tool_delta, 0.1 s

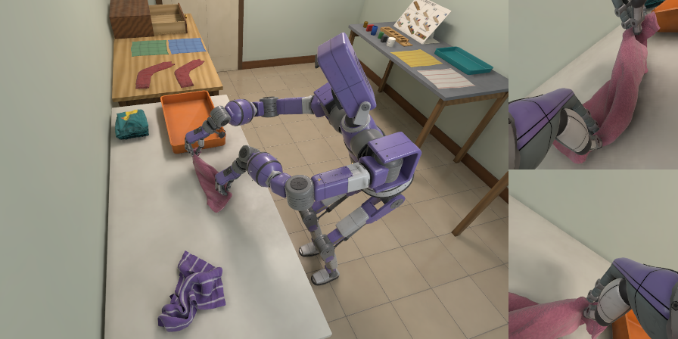R -228 942 1019, -14 99 -4, -96 -15 -23, 1, tips 16 34 124, 22 49 125, 4 49 126, -13 47 122. L -79 1016 876, 0 100 0, 96 0 28, 1, tips 14 -34 125, 21 -50 126, 4 -51 126, -13 -47 121. Base. Camera 1034, 4 71 70, 100 -5 0

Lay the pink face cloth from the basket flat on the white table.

R501500497500500500499t504535484i497479490m501488493r500500500 L500499493500500500499t505463483i498521489m501511494r500500500 B500500500
